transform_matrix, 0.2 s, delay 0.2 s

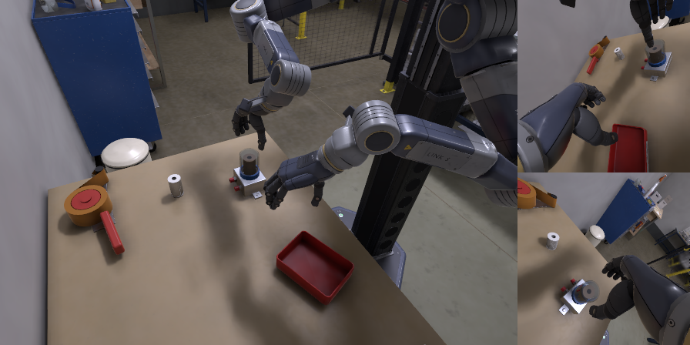R 438 -11 958, 0 0 -100, 40 -92 0, 71, tips 15 4 124, 21 90 125, 4 90 125, -12 91 122, -27 91 109. L 417 236 967, 0 0 -100, -87 50 0, 69, tips 15 -5 125, 21 -89 126, 4 -89 125, -12 -90 122, -27 -88 110. Base. Camera 648 656 1471, -25 -70 -67, -94 33 1
right matrix: 0.916 0.401 -0.004 0.438 0.401 -0.916 -0.004 -0.011 -0.005 0.002 -1.000 0.958; gripper: 0.071; thumb: 0.015 0.004 0.124; index: 0.021 0.090 0.125; middle: 0.004 0.090 0.125; ring: -0.012 0.091 0.122; little: -0.027 0.091 0.109
left matrix: -0.496 -0.868 0.003 0.417 -0.868 0.496 -0.003 0.236 0.001 -0.005 -1.000 0.967; gripper: 0.069; thumb: 0.015 -0.005 0.125; index: 0.021 -0.089 0.126; middle: 0.004 -0.089 0.125; ring: -0.012 -0.090 0.122; little: -0.027 -0.088 0.110
base: 0.000 0.000 0.000

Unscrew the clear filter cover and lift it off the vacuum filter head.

right matrix: 0.915 0.403 -0.003 0.437 0.403 -0.915 -0.004 -0.014 -0.004 0.003 -1.000 0.921; gripper: 0.070; thumb: 0.015 0.005 0.124; index: 0.021 0.089 0.125; middle: 0.004 0.089 0.125; ring: -0.012 0.089 0.122
left matrix: -0.494 -0.869 0.003 0.417 -0.869 0.494 -0.003 0.237 0.001 -0.004 -1.000 0.967; gripper: 0.070; little: -0.027 -0.092 0.108
